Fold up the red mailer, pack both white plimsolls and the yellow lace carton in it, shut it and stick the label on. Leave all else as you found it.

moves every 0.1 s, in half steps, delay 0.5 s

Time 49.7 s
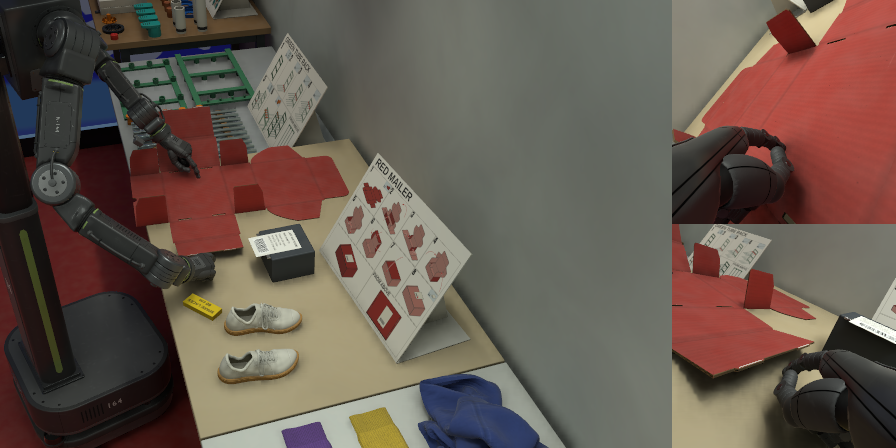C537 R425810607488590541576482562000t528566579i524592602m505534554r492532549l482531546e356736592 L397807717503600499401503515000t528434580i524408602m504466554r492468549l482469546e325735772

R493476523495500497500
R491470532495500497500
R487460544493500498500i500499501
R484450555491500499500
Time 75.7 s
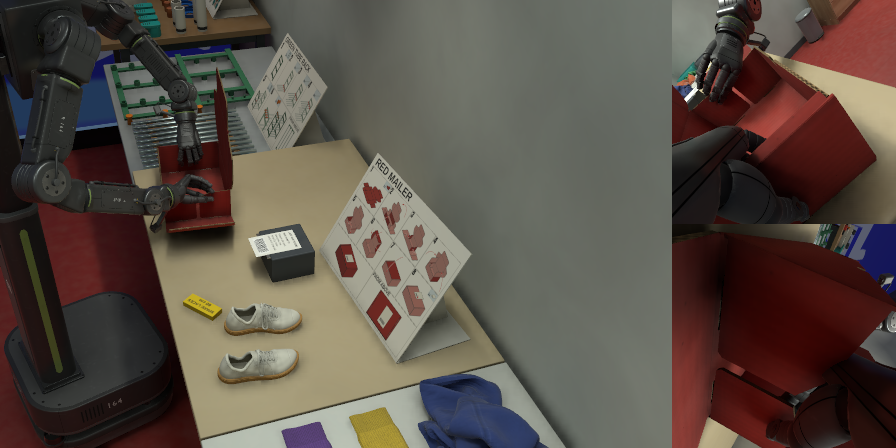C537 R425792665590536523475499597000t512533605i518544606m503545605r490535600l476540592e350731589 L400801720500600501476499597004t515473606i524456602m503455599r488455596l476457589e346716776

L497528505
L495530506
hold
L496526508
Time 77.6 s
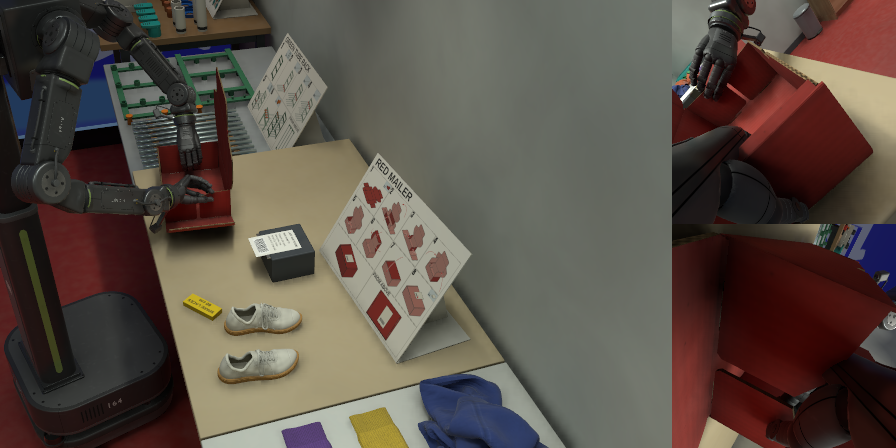C537 R425792664590536523475499597000t512533605i518544606m503545605r490536601l476540592e350732589 L400804720502600503477498597012t514473606i518450604m503448604r489448602l477451592e346718775

L495492504t502465484i499511496m500505498r500503499
L497490503t505453471i499519492m500509496r501505498l500501499
Lt506452467i499519491m501509496r501505498
Rm500498499r499502501 Li500519490
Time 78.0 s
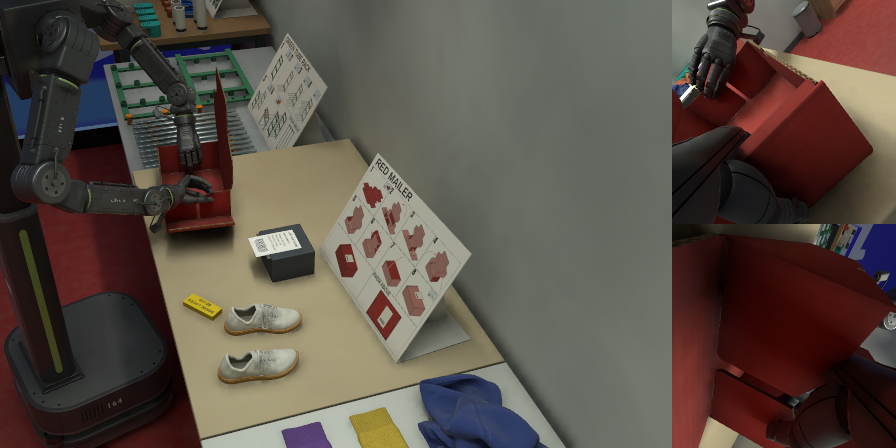C537 R425792664590536523475499597000t512532605i518544606m503545605r490536601l476540592e350732589 L400804721502600503477497597011t515473606i518450604m503448604r489449602l477451592e346718775

L499494496l501501500
hold
Lr500503499
Ll500501500
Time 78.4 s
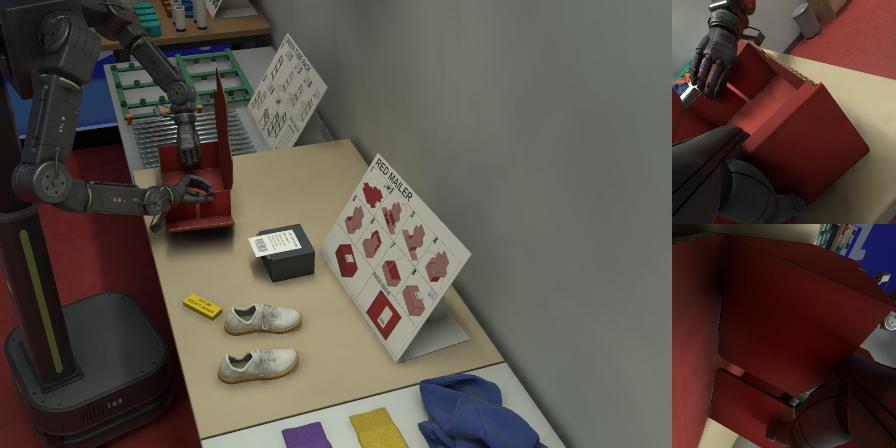C537 R425792665590537523475499597000t512532605i518543606m503545605r490535600l476540592e350731589 L400803721501600503477498597003t514468606i516453604m503452603r490452601l477452591e345717776

Lt503467482i500512495m500511494r501511494l503508496
Lt499486493i500516492m500515490r501516491l505512494
Li500515492
Lt499482492i500513493m500512492r500511494l503508497
Li501510494r498508495
Lt500478492i502510494l501503499
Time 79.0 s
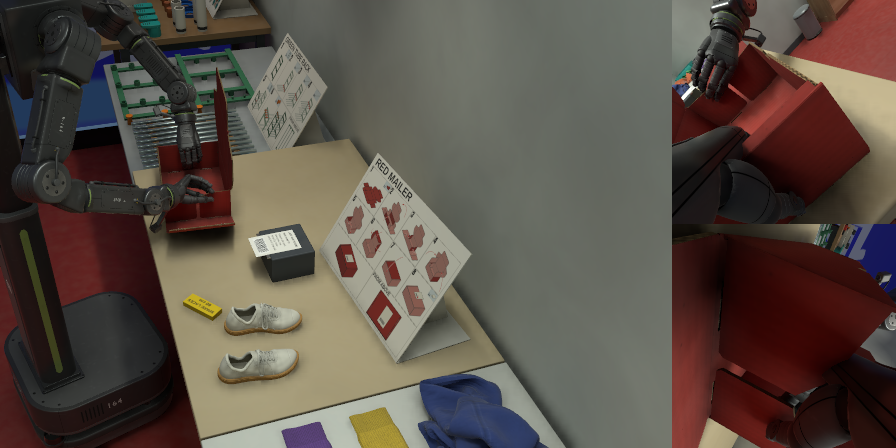C537 R425792665590537523475499597000t511532605i518543606m503545605r490535600l476540592e350731589 L400803721501600502477498597003t514468605i517453604m504452603r490452601l477452591e345717776

Lt500480492i501511494
hold
hold
hold
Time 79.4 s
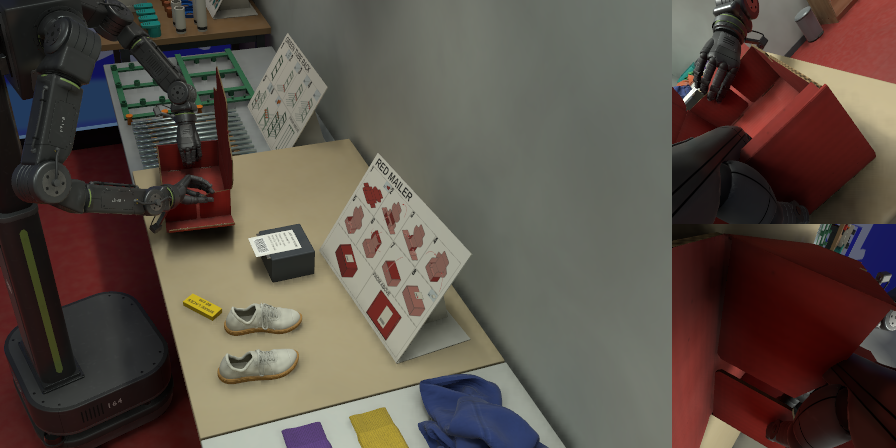C537 R425792664590537523475499597000t511532605i518543606m503545605r490536600l476540592e350731589 L400802720500600501477499597004t513476606i515459601m504459599r493459598l479460588e345718776

hold
L497506505
L497510505
L499514504t500479493
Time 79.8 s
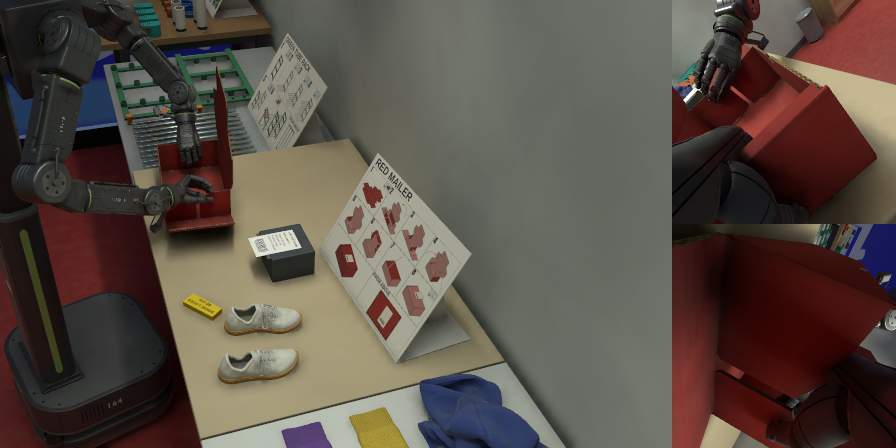C537 R425792665590537523475499597000t511532605i518543606m503545605r490536600l476540592e350731589 L400802720500600500477500597004t513477605i517460601m504460599r489460597l478460589e345718776

Rt499510496i499496498m501499499 L499516503t500481493i498511493
L497520505t500482493
L497524505t500483493
L497526505t499484493i497511492
Lt499484494i497511492
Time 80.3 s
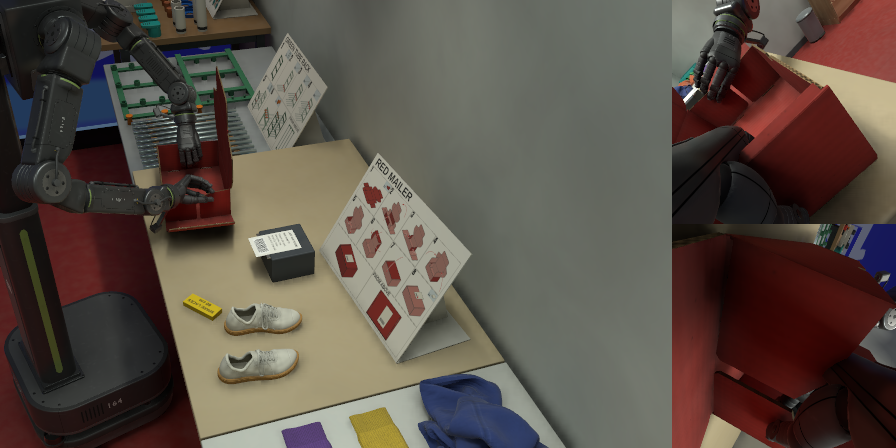C537 R425792665590537523475499597000t511532605i518543606m503545605r490536601l476540592e350731589 L400803720501600500476500597004t513477605i518461600m504460598r489461597l479461588e345718776

L496526508
hold
hold
Lt499490499i500497502m499488508r500492506l498491504
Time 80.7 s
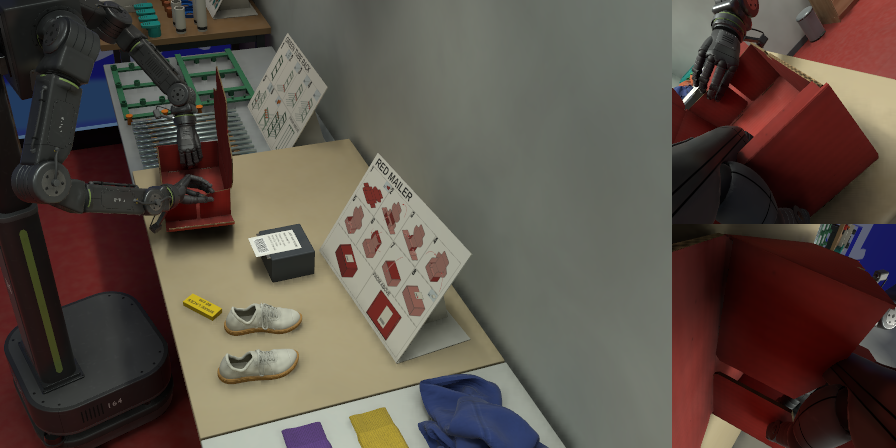C537 R425792665590537523476499597000t511532604i518543606m504545605r490537601l476540592e350732589 L400804720502600500476500597004t514479604i518462599m504462597r490462596l479462588e345719775

Li499488506m500489508r500490507
L496526508t500487498i499490505m500491506r500492506
Rr500499500 L495528506r500497502
Li500499500
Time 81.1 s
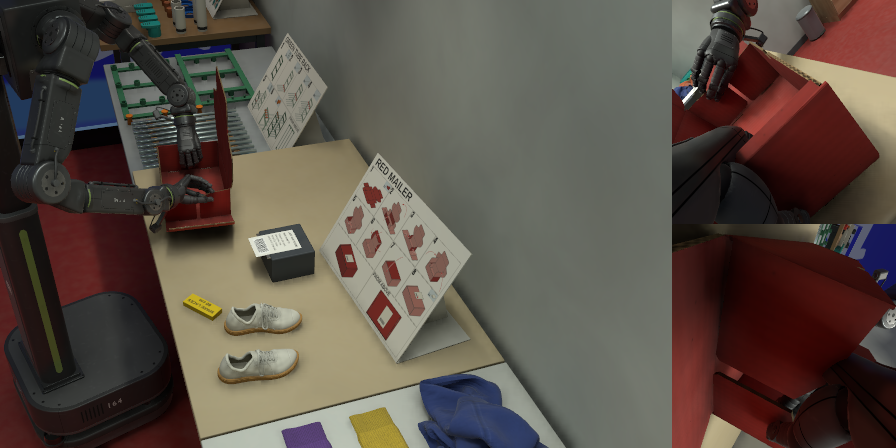C537 R425792665590537523476499597000t511532604i518543606m504545605r490537601l476540592e350732589 L400804720502600501476500597004t514480603i518463599m504462597r490463595l479462587e345719775

Lr500501500
L495528504t499489498
Lt499489498
Lr500501500
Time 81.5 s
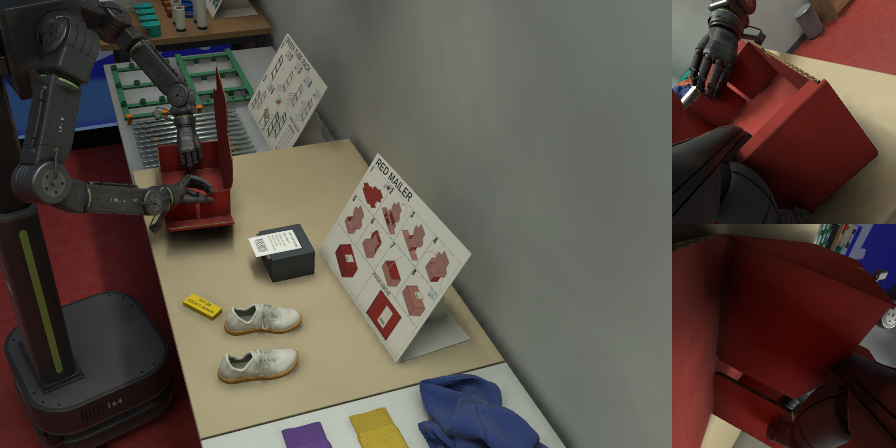C537 R425792665590537523476499597000t511532604i518543606m504545605r490537601l476540592e350732589 L401804720503600502477499597013t514479604i518454603m504452604r490454602l476454591e345719775

hold
hold
hold
hold
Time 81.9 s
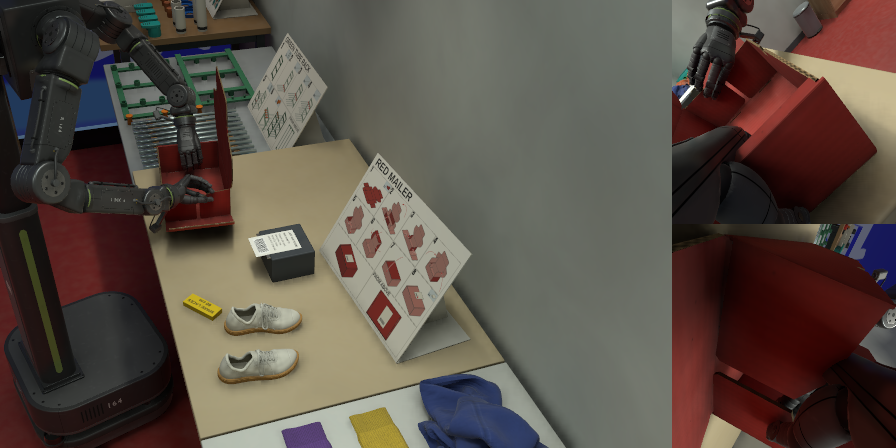C537 R425792665590537523476499597000t511532604i518543606m504545605r490536601l476540592e350732589 L401805721503600503477498597013t514478604i518453603m504452604r490454602l476454591e345719775

hold
hold
hold
hold
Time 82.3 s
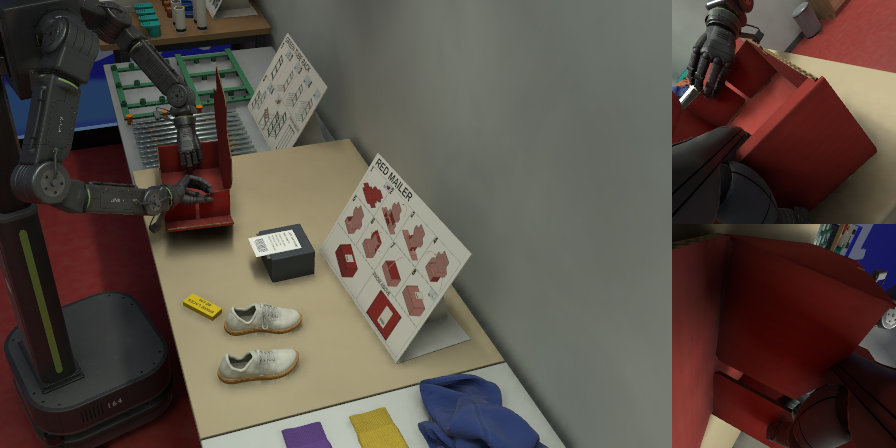C537 R425792664590537523476499597000t511532604i518543606m504545605r490536601l476540592e350732589 L401805720503600503477498597013t514478605i518453603m504452604r490455602l476454591e345719775

hold
hold
hold
hold
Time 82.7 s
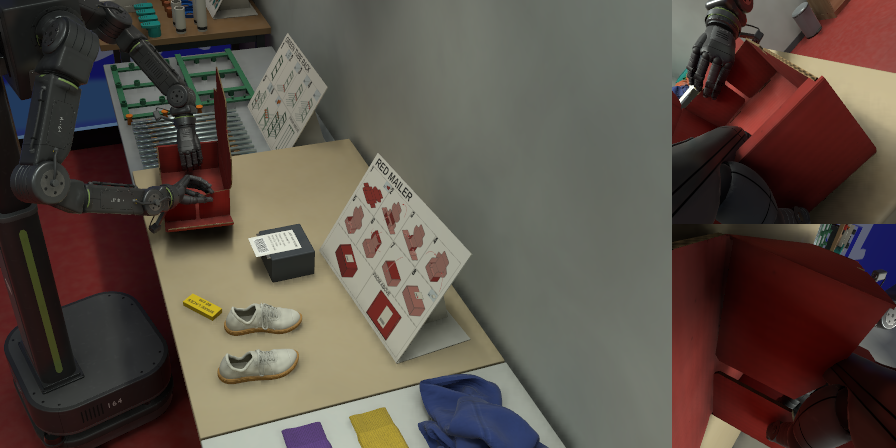C537 R425792664590537523476499597000t511532604i518543606m504545605r490536601l476540592e350732589 L401805720503600503477498597012t514478605i518453603m504452604r490455602l476454591e345719775

hold
hold
hold
hold
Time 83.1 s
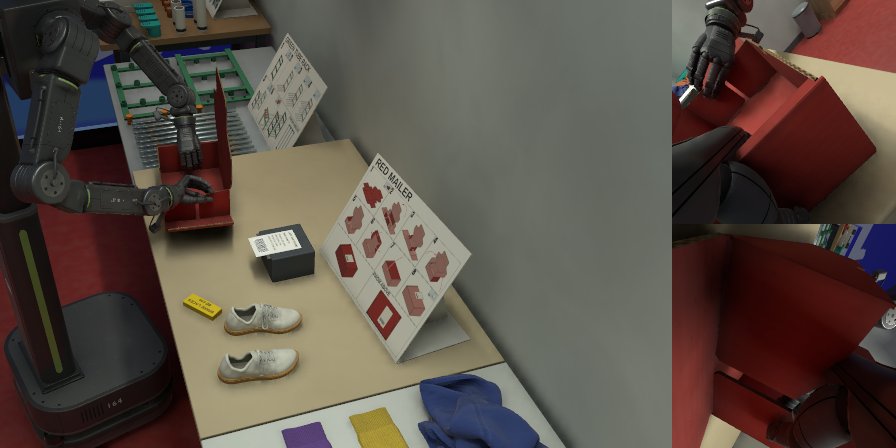C537 R425792664590537523476499597000t511532604i518543606m504545605r490536601l476540592e350732589 L401805720503600503477498597012t514478605i518453603m504452604r490455602l476454591e345719775

hold
hold
hold
hold
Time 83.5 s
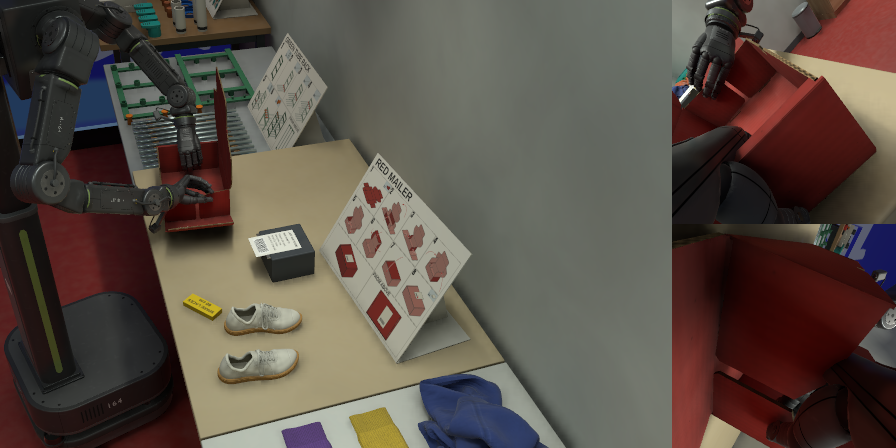C537 R425792664590537523476499597000t511532604i518543606m504545605r490536601l476540592e350732589 L401805720503600503477498597012t514478605i518453603m504452604r490455602l476454591e345719775

hold
hold
hold
hold
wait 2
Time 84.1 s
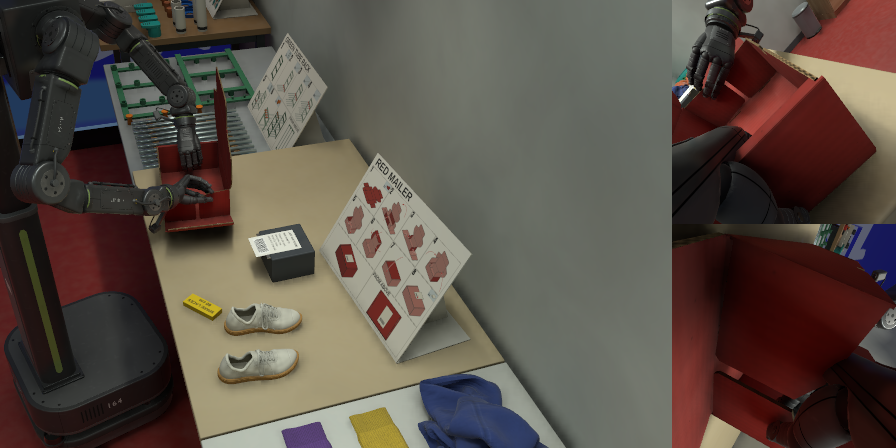C537 R425792664590537523476499597000t511532604i518543606m504545605r490536601l476540592e350732589 L401805720503600503477498597012t514478605i518453603m504452604r490455602l476454591e345719775

hold
hold
hold
hold
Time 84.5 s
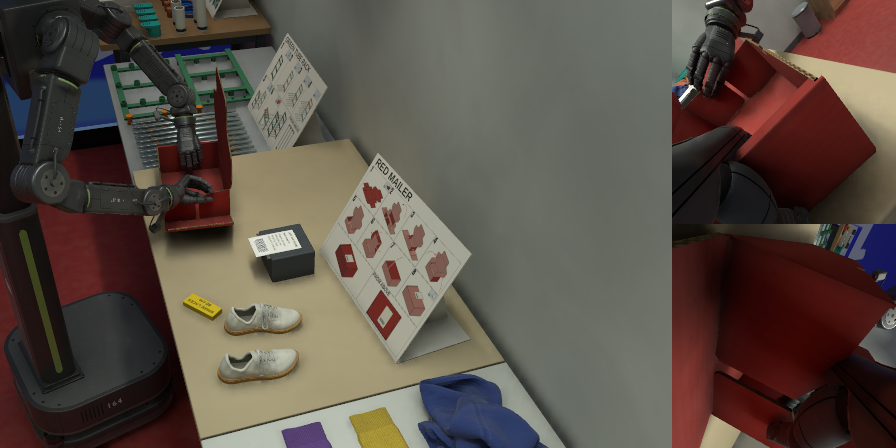C537 R425792664590537523476499597000t511532604i518543606m504545605r490536601l476540592e350732589 L401805720503600503477498597012t514478605i518453603m504452604r490455602l476454591e345719775

hold
hold
hold
hold
hold
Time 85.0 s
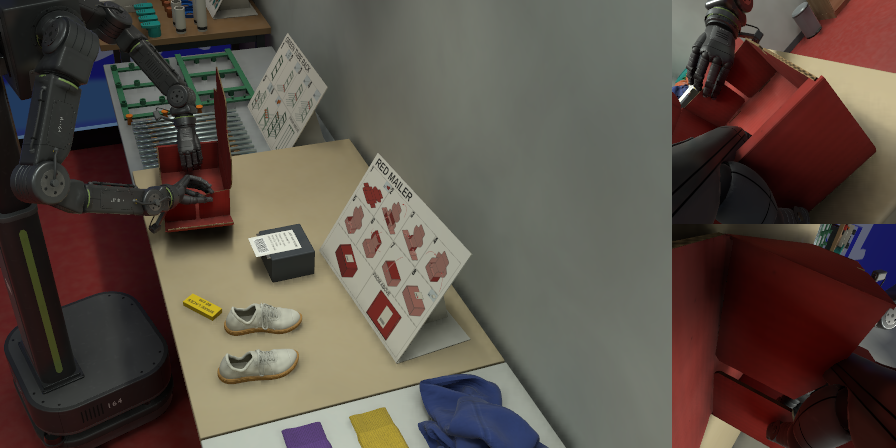C537 R425792664590537523476499597000t511532604i518543606m504545605r490536601l476540592e350732589 L401805720503600503477498597012t514478605i518453603m504452604r490455602l476454591e345719775

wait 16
Rt501515494i499493497m500498499r501499499
Rt503528486i498485494m500494498r501498499e510498497
Rt506540473i497477488m500490495r501496498e520494491
Rt507540471i497477487m501489494r501496498e529490487
Rt507541471i495476487m501488495r500499500e533490485
Ri496474486m501487494e535488485
Rt506539472i496473485m497485492e539488485
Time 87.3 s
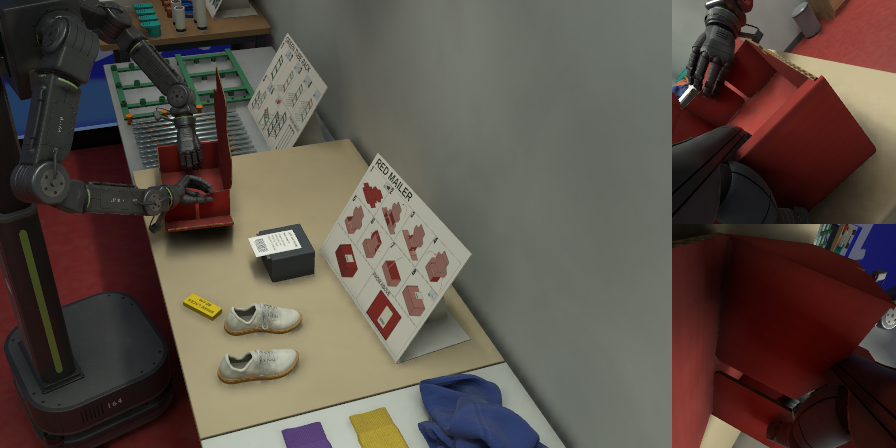C537 R425792664590537523476499597000t511533604i518543606m504545605r490535600l476540592e350731589 L401805720503600503477498597012t514478605i518453603m504452604r490455602l476454591e345719774

Re546486486
Rm501486492e552482486
R502506499e561480487
Re570478490
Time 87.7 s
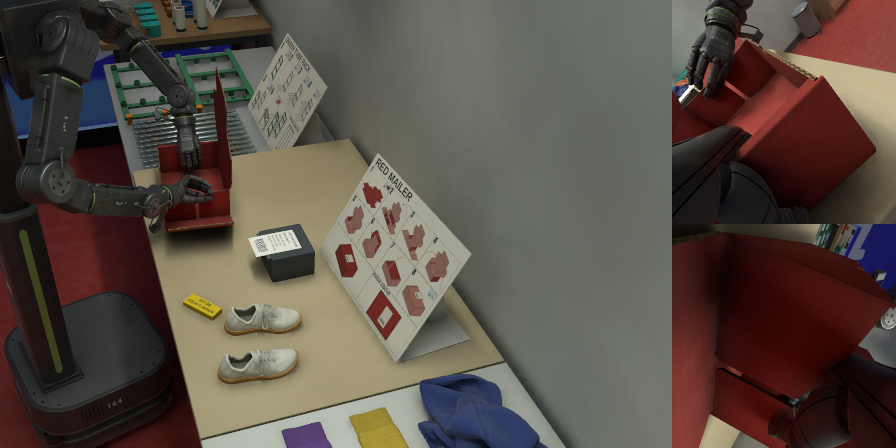C537 R425792664590536523475499597000t512535603i519544606m508545606r491532599l476540592e356729586 L401805720503600503477498597012t514478605i518453603m504452604r490455602l476454591e345719774

Re580476494
Re586474500
Re586476506
Re584476513
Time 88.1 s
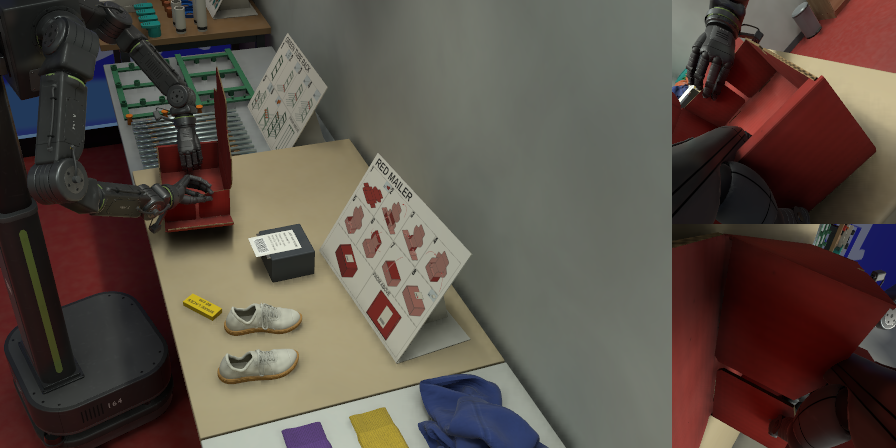C537 R425792665590537523475499597000t511535603i518544606m504545606r491533600l476540592e365726583 L401805720503600503477498597012t514477605i518453603m504452604r490455602l476454591e345719774

Rt504528485i497482492m500490495e572480515
R503504497t501507498i499496499m500498499
Rt500499500i500501500m500501500r500501500l500501500
Rt500499499i500502500m500502500r500502500l500502500
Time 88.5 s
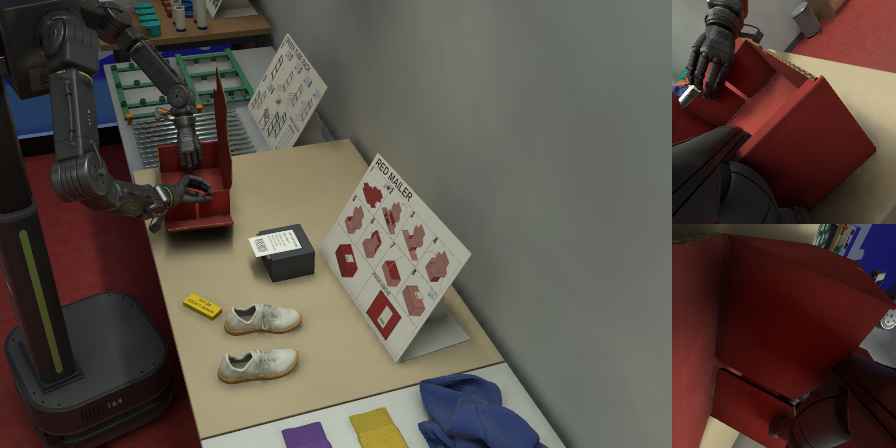C537 R424792665590537523475498597000t511535603i518544606m504545606r491533600l476540592e380721582 L401805720503600503477498597012t514478605i518453603m504452604r490455602l476454591e345719774

Rt500499499i500502500m500502500r499503500l500503500
R503504501t500500499i500504500m500503500r499503500l500503500
R501496497499498503500t500495500i500511500m500506500r499507501l500508500
R495474485498496520500t501488500i500518499m500511499r498518502l500514500
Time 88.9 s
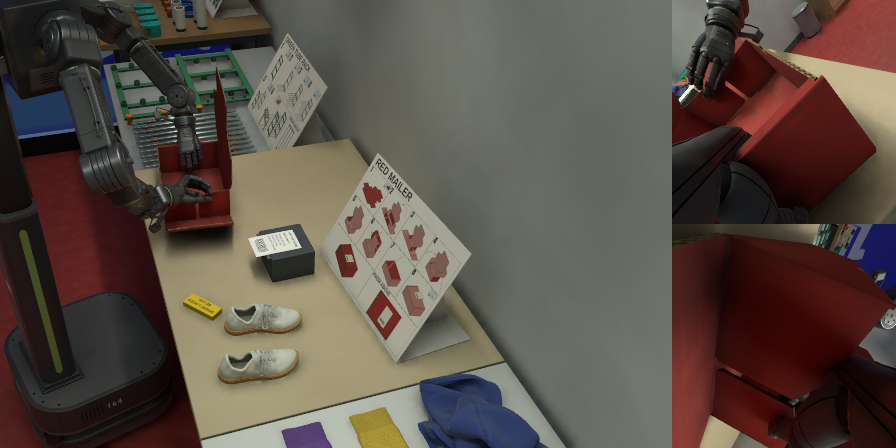C537 R424792664590537523476499597000t511534604i519544606m504545606r491533600l476540592e389718583 L401805720503600503477498597012t514478605i518453603m504452604r490455602l476454591e345719774

R490450474498492539500t501483500i499519497m500514499r498524503l500518501
R486434469495490550500t501482501i499517499m500515500r500524502l500520500
R483430467494488554500t501487500i500512500m500514500l500515500
R483430467494488554500r501512500l501509499
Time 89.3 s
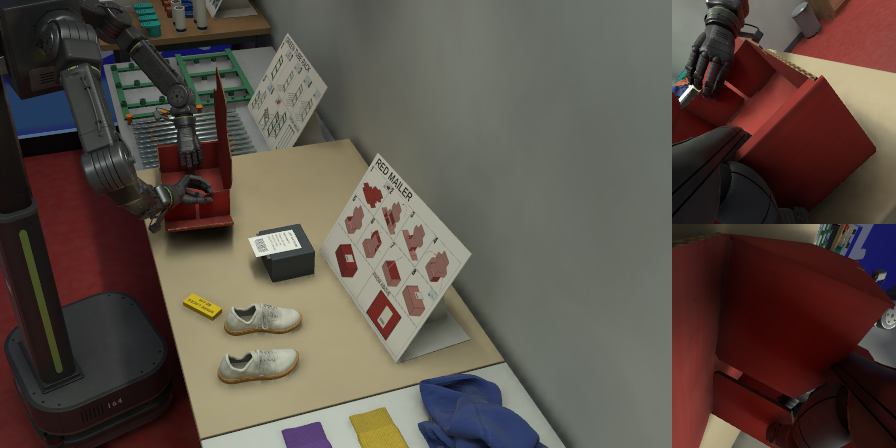C537 R424792664590537523476499597003t511531604i518545606m504548606r490536599l477543591e390717583 L401805720503600503477498597012t514478605i518453603m504452604r490455602l476454591e345719774

R485430467496490554500t500497500r501508500l501504500
R488430468496490554500l501503500
R494438460497490549500
R510462438501490535500
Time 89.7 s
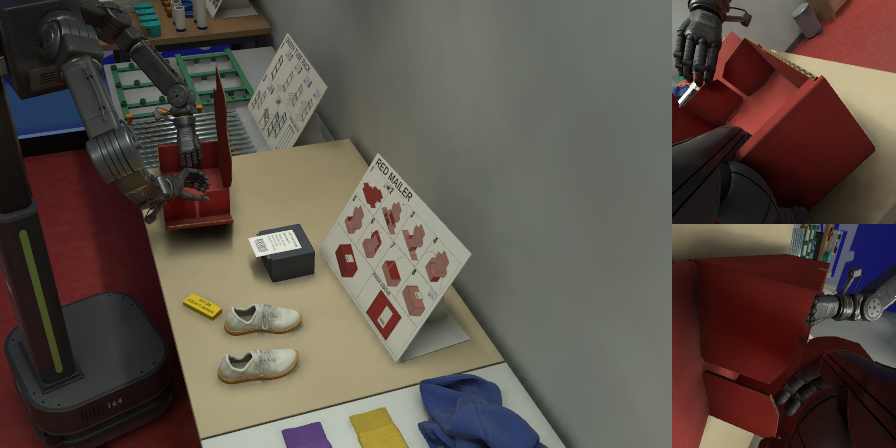C537 R422783659578557526472495596040t512513604i517567605m504564605r488561603l476564592e400697579 L400805721503600502477499597012t514477604i518453603m504452604r490455602l476454591e345719775

R523486415505492523500l500501500
R531502400509492514500
R531508394510492512500
R530514396510492512500
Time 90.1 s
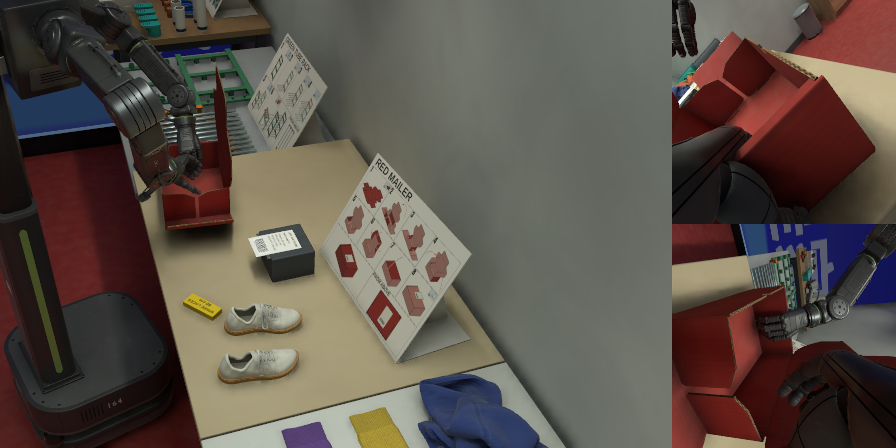C537 R418771653553580529468487594050t512508604i518571605m504571605r490571603l477572592e411671584 L401805721503600502477499597012t514477604i518453603m504452604r490455602l476454591e345719775

R529526401509494510500
R528544409509494510500
R522552424509496508500
R514538452
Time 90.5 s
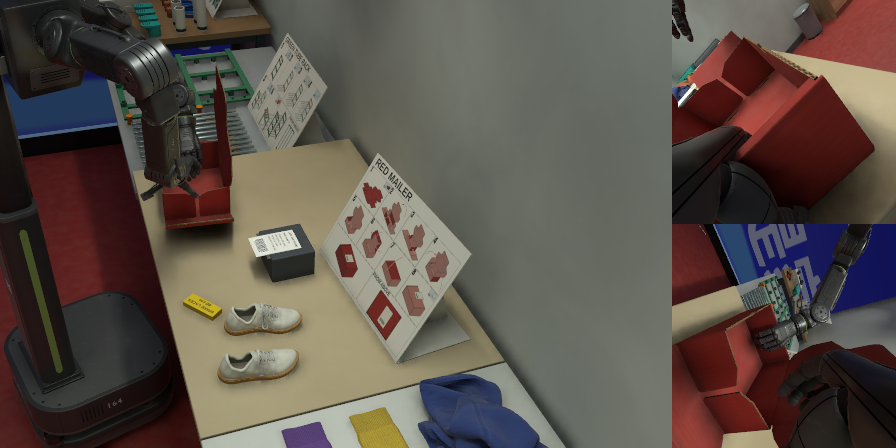C537 R420768640540585533466480592050t512508604i518571605m504571605r490571603l477573592e414662588 L401805721503600502477499597011t514477604i518453603m504452604r490455602l476454591e345719775

R506520479501500502500
R504506499
hold
hold
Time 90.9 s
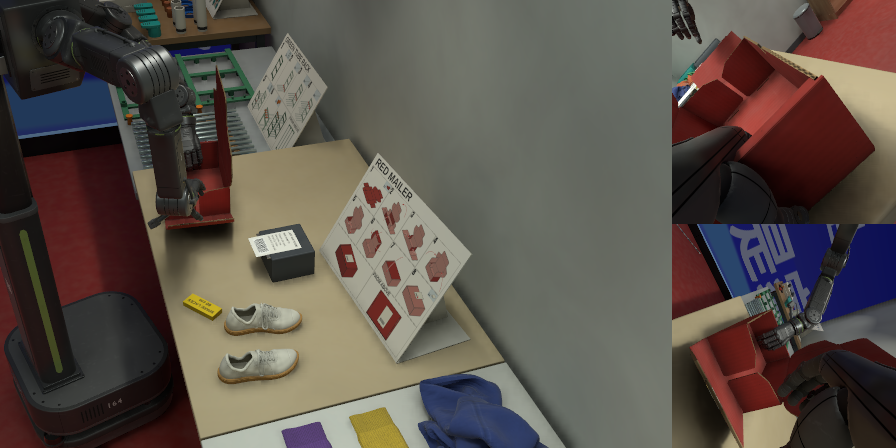C537 R425772622533585541464471589050t512508604i518571605m504571605r490571603l477573592e414667587 L401805721503600502477499597011t514477604i518453603m504452604r490455602l476454591e345719775

hold
hold
R503502503
R506502506
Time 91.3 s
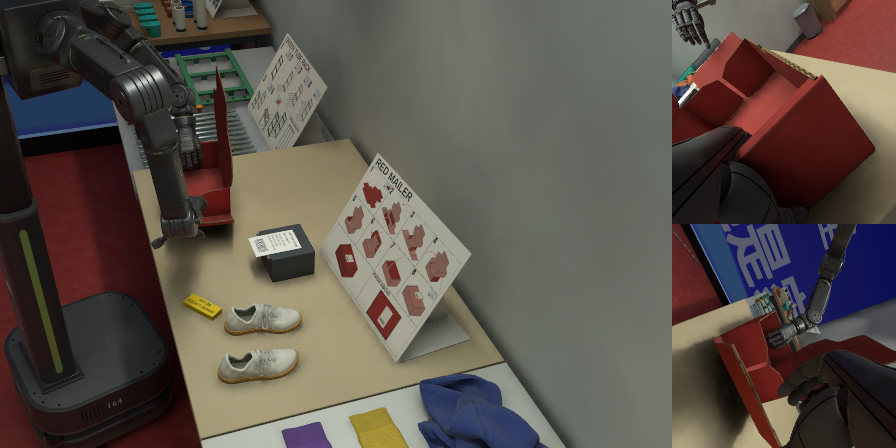C537 R426777616531585543464469588050t512508604i518571605m504571605r490571603l477573592e411674584 L401805721503600502477499597012t514477604i518453603m504452604r490455602l476454591e345719775

hold
hold
hold
hold
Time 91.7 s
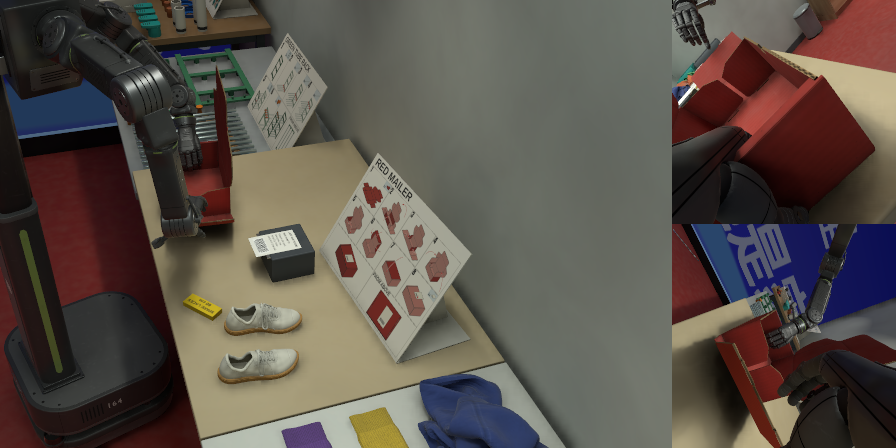C537 R426777616531585543464469588050t512508604i518571605m504571605r490571603l477573592e411674584 L401805721503600502477499597012t514477604i518453603m504452604r490455602l476454591e345719775

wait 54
R506524498504496501500
R510546491511494503500
R512562484514492504500
R508566487514492504500
R502564518518492509500
